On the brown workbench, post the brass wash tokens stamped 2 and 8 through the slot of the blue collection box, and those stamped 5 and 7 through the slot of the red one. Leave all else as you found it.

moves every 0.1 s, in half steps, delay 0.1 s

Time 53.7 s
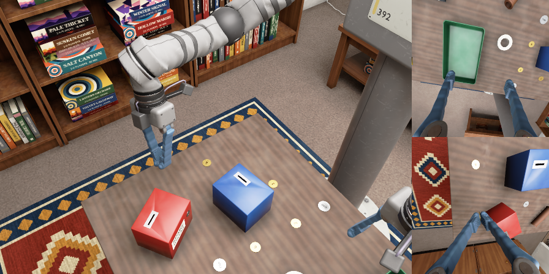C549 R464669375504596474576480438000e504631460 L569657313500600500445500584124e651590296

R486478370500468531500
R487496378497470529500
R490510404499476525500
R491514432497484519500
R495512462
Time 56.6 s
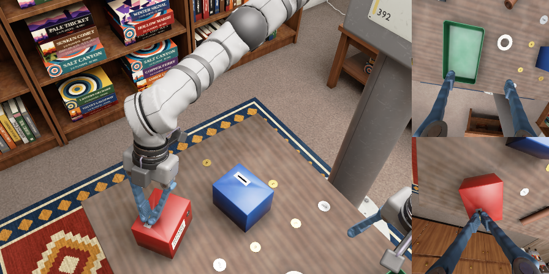C549 R460671342488595472592500461000e513614431 L569657313500600500445500584124e651590296

hold
hold
hold
hold
hold
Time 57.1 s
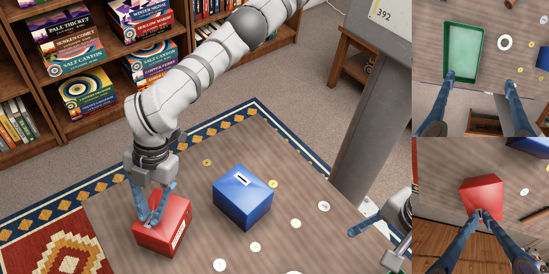C549 R460671342488595472592500461010e513614431 L569657313500600500445500584124e651590296

hold
R500492500
R500482500
R503462504
R510446512500500500540
R526424530500498500540
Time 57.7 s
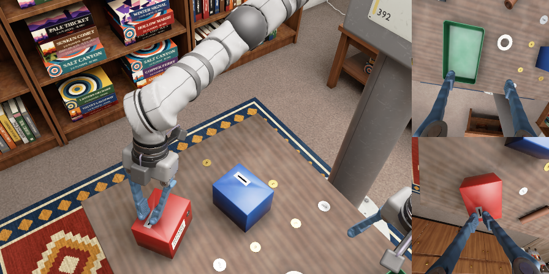C549 R460668342488595472592500461010e513613431 L569657313500600500445500584124e651590296

R543414553500500500540
R558416570500500500540
R564430580502500500540
R556452569502498498515
R542470551
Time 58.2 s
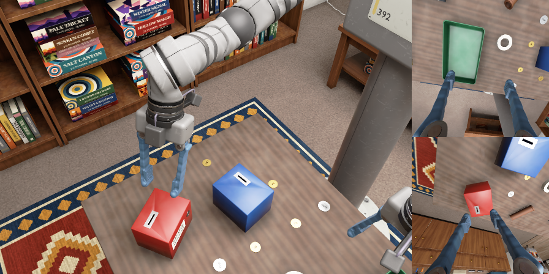C549 R469651353487595471592501461050e507621443 L569657313500600500445500584124e651590296

R524486530
hold
hold
hold
hold
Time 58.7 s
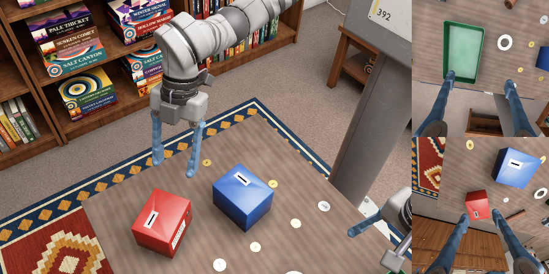C549 R475648360488595471592500461059e505624449 L569657313500600500445500584124e651590296

hold
hold
hold
hold
hold
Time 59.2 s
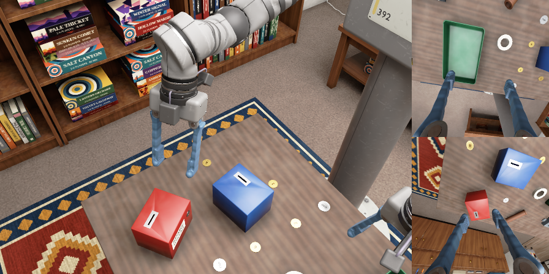C549 R475648360488595472592500461059e505624449 L569657313500600500445500584124e651590296

hold
hold
hold
hold
hold
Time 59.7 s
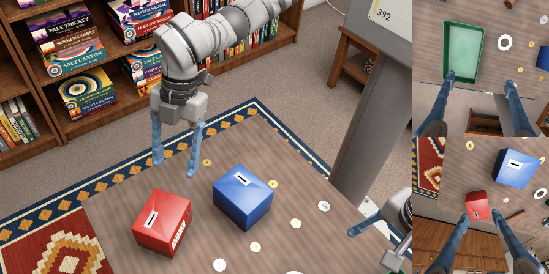C549 R475648360488595472592500461059e505624449 L569657313500600500445500584124e651590296

done
